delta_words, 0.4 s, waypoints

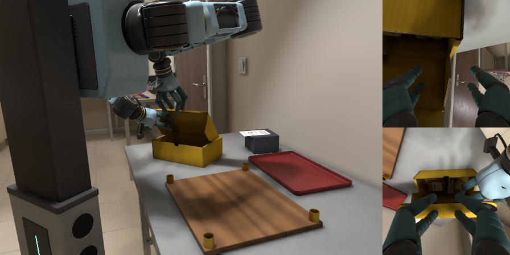R -72 185 1055, 17 95 27, -84 0 55, 32, tips 18 -24 131, 19 24 131, -19 24 131, -19 -24 131. L -136 263 1153, 45 47 76, -88 7 47, 87, tips 19 52 131, 19 -51 131, -19 -52 131, -19 51 131. Base. Camera 401, -1 24 97, 100 4 0

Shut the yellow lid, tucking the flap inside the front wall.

R right 0 tipaway 0 open 1t500500500i500500500m500500500r500499499 L left 22 up 9 near 38 tipaway 0 open 1t500500499i500500501m500500500r500500500 B500500500
